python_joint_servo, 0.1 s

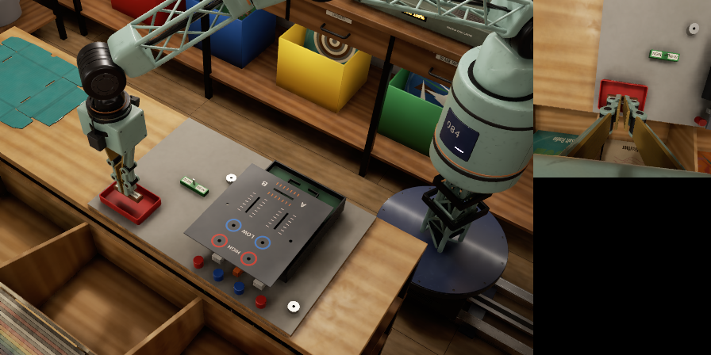R joints 10 63 53 0 64 -36, 1057 -179 85, 0 0 -100, -44 90 0, 5. Torso joints 166. Base. Camera 1253 761 1154, -35 -56 -75, -87 49 4
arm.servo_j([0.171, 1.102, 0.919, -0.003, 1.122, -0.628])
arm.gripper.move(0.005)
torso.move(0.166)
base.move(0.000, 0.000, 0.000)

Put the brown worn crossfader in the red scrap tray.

arm.servo_j([0.171, 1.106, 0.922, -0.003, 1.115, -0.624])
arm.gripper.move(0.000)
